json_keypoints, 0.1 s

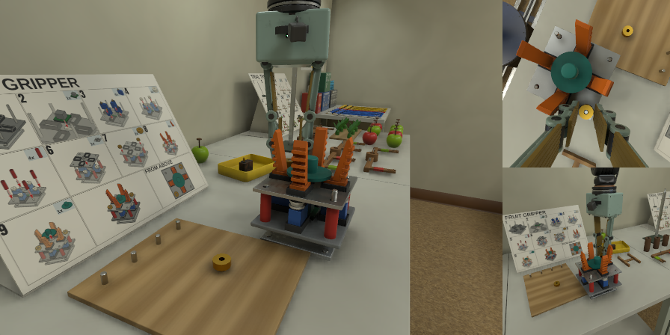R 700 -426 128, -3 6 -100, 99 -15 -4, 30. Base. Camera 758 120 278, 3 -95 -31, -100 -3 2
{"arm": {"points": [703.3, -434.1, 248.1, 675.4, -422.7, 129.3, 724.8, -430.2, 127.5]}, "base": [0.0, 0.0, 0.000]}

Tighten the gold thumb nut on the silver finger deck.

{"arm": {"points": [702.9, -433.9, 248.9, 675.6, -431.6, 129.4, 724.4, -420.7, 128.9]}}
